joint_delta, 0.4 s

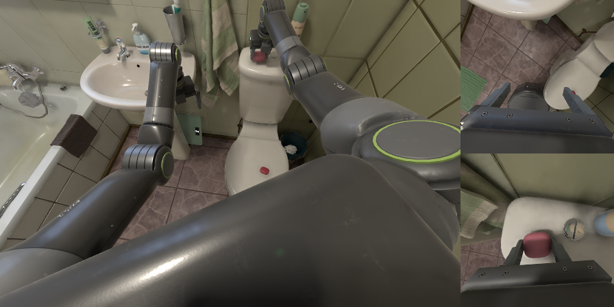R joints 58 30 37 20 -78 7, 749 -447 871, 33 -10 -94, -30 -96 0, 54. L joints 55 -21 56 -7 -109 26, 598 -52 855, 0 0 -100, 0 -100 0, 110. Torso joints 673. Camera 116 -29 1364, 43 -19 -88, -40 -92 0

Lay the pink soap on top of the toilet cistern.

R502498490499507498496 L502500496501502501500
